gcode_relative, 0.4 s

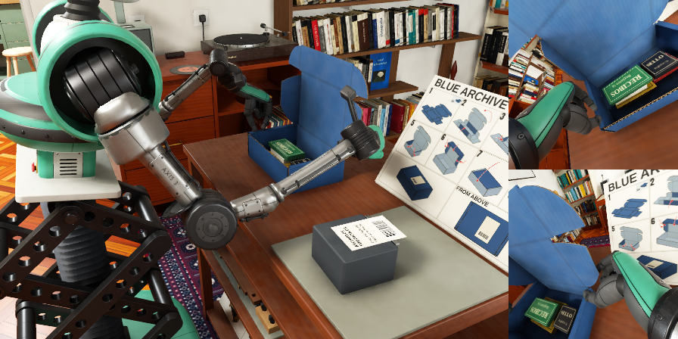R 618 -153 855, 1 84 -54, 100 -1 0, 18, tips 15 24 124, 15 70 126, 6 43 74, -10 40 66, -22 39 60. L 505 125 820, 1 0 -100, -100 2 -1, 3, tips 15 -34 124, 16 -60 125, 7 -44 73, -10 -40 64, -21 -39 58. Base. Camera -4 -962 1298, 37 81 -46, 91 -42 -2

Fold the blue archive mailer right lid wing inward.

T1 G91 G1 X-41.1 Y17.7 Z-3.9 A-8.2 B-6.3 C-0.1 S17.7
T2 G91 G1 X0.0 Y0.0 Z0.0 A0.0 B0.0 C0.0 S2.5
T2 M100 (thumb) 0.1 -1.0 -0.5
T2 M100 (index) 0.1 1.6 -0.3
T2 M100 (middle) 0.0 0.0 -1.1
